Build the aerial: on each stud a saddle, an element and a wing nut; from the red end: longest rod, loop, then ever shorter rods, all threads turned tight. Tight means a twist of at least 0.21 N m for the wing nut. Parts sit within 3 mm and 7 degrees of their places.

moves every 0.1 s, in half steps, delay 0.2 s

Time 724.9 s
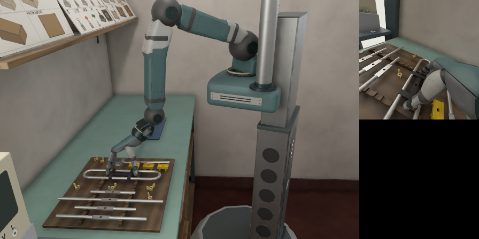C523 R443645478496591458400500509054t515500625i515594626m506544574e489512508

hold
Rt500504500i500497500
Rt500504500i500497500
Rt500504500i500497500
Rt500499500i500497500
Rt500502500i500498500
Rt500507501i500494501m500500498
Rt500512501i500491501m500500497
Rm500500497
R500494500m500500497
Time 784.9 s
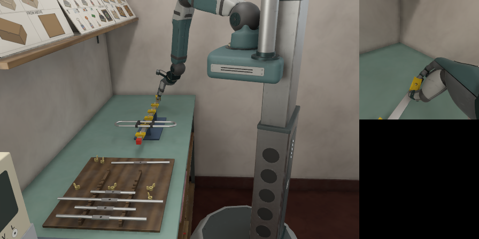C523 R466631652455589495491501600022t515521625i515571625m506545563e510501606

R494496500510462468500
R494498500511458466500
R492498500514456467500
R493498498514454469500
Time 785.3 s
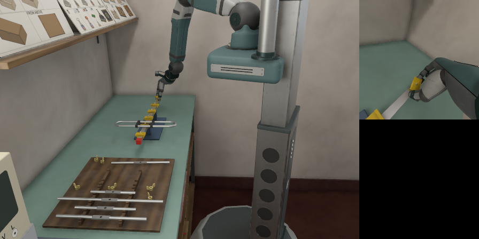C523 R465632652476597492467499594022t515521625i515571625m506545563e510499605

R493498498517454470500
R495498495519454472500
R495500495520454476500
R495500495523454477500
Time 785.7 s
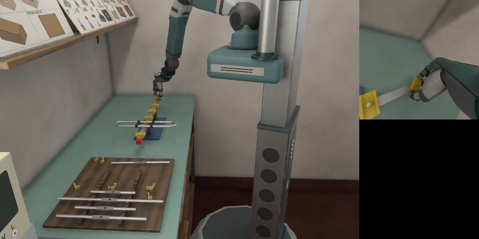C523 R465631652496600498442499581022t515521625i515571625m506545563e508498604

R496502493525454478500
R498502492528454480500
R500502492530456481500
R500502492532458483500
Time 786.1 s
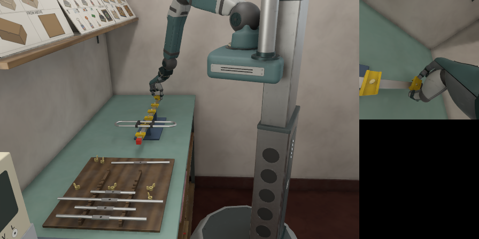C523 R465631651512597519416499554022t515521625i515571625m506545563e507498603

R500504492535460486500
R502504491538462487500
R502504493535466490500
R502504493531474491500
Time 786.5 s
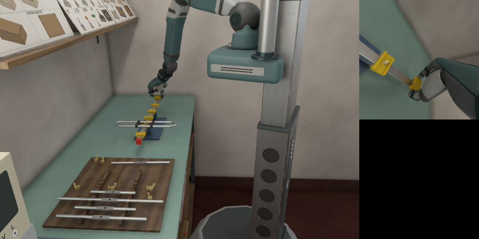C523 R465632651512588546404499528022t515521625i515571625m506545563e505500602

R501508496518486497500
R499512498
R500514500
R500512500500500500500
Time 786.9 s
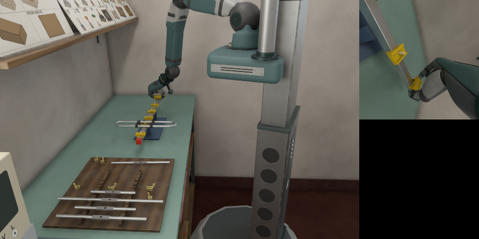C523 R465633650509580559401499516022t515521625i515571625m506545563e504503602

hold
R500502500
hold
hold
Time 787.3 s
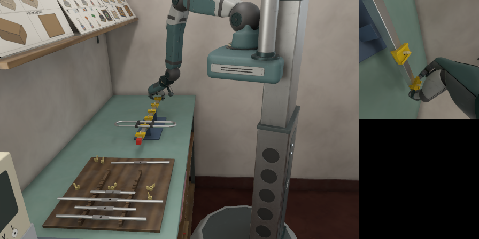C523 R465634650509580560401499516022t515521625i515571625m506545563e503505602

Rt500504499i501495499
Rt500501500i500499500
Rt500498500i500502500
Rt500496500i500504500
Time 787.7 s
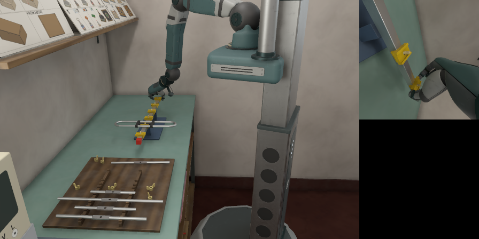C523 R464634650509580559401499516023t515521624i515572625m506545563e503505602

Rt500492500i500508500m500499503
Rm500499506
Rt500496500m500500506
Rm500500506
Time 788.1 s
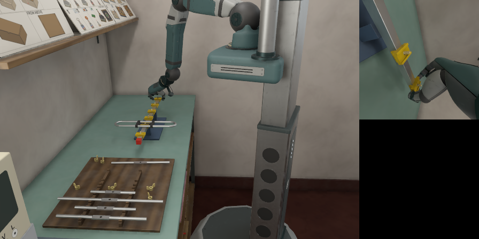C523 R465634650509580559401499516033t514514625i515579625m506544566e503505602

R500494500t501500500m500500506
R500480500
R500468500
R500462500
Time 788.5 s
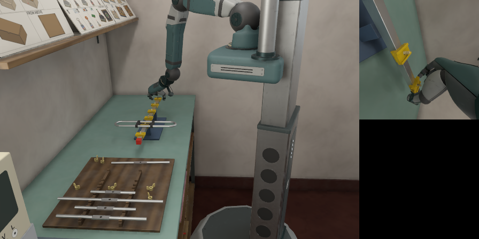C523 R465633650509580559401499516035t515512625i515580625m506544573e504503602

R502470499
R500484500
hold
hold
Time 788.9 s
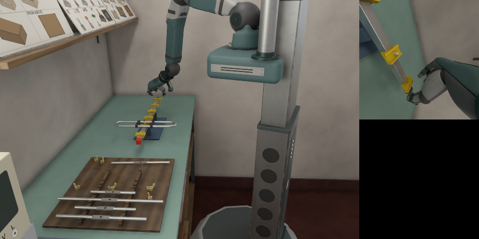C523 R465627650509580560401499516035t515513625i515580625m506544574e505498601

hold
R493500490496500501500t500512500i500488500
R482500474491502505500
R468500453481506507500t500512500i500488500
R454500434474508511500t500510500i500495500
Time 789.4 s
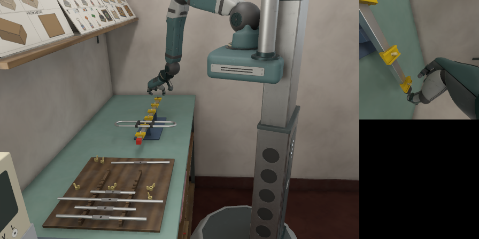C523 R464627649509581558401499516026t515518625i515574625m506544574e504497599

R441500415468512513500t500504500i500495500
R431500401462514513500t500504500i500496500
R425500395460516511500t500507498i501491498
R422500391460516511500t500501500i500499500
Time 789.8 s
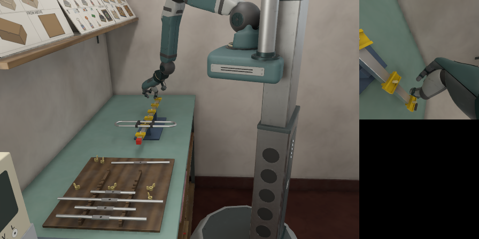C523 R454627634505591541403495523011t515528625i515566625m506544574e497494592

R423502391461518509500t500499500i500501500
R423502389460520505500t500498501
R421502389461520503500
R421504389463520502500
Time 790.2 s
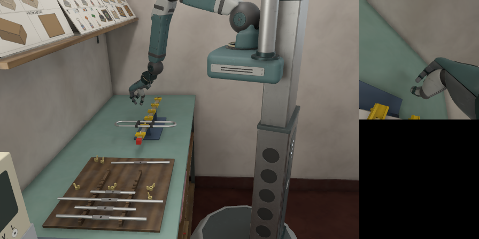C523 R438628612502599514407497537008t515530624i516563625m506544574e490494580

R423504391465522500500
R425504388464524498500
R430504385465526495500
R438504382467528495500
